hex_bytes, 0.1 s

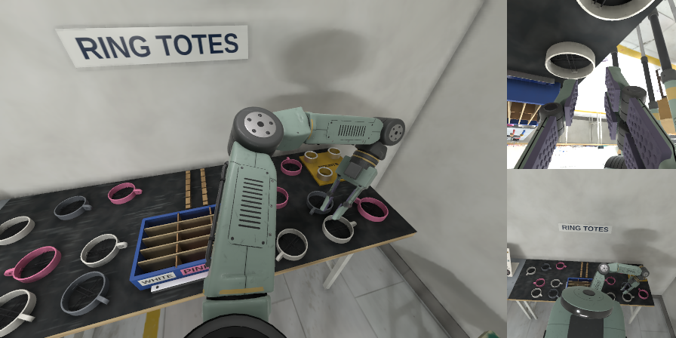R 220 431 337, -48 76 -44, 66 -2 -75, 26. Base. Head -13 40. Camera 549, 0 64 77, 100 0 0

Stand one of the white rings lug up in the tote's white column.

92586C7908D58188EEC7A800800800800800
